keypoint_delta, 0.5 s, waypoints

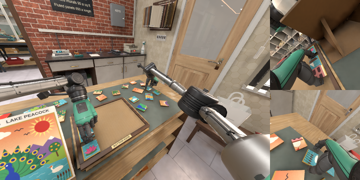R 141 363 667, -13 98 11, 68 1 73, 62, tips 15 9 124, 23 85 125, 6 85 125, -10 40 66, -21 39 60. L -190 371 243, 0 100 0, -59 0 81, 79, tips 15 0 124, 23 -94 126, 6 -94 125, -10 -42 57, -22 -42 51. Base. Camera 406, 4 52 85, 100 -7 0

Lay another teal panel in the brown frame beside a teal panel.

R500500500497500497503500503t500500500i500501500m500501500r500500499l501500500 L493496511512510484518488476t500503500i500497500m500497500r500501501l501502501 B500500500
